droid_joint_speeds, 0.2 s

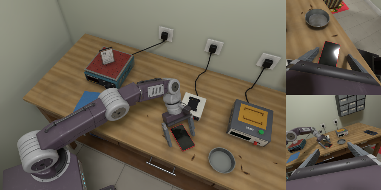R joints 56 -3 145 74 78 41, 363 -196 266, 73 60 -32, 62 -78 -4, 110. L joints 11 73 39 36 76 73, 593 135 23, 5 -57 -82, -100 -8 0, 110. Torso joints 537. Camera 305 -163 888, 20 55 -81, 94 -35 -1

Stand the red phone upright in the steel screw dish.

[0.00, 0.00, 0.00, 0.00, 0.00, 0.00, 0.00, -0.01, 0.05, -0.01, 0.01, -0.03, -0.01, 0.00, 0.000]
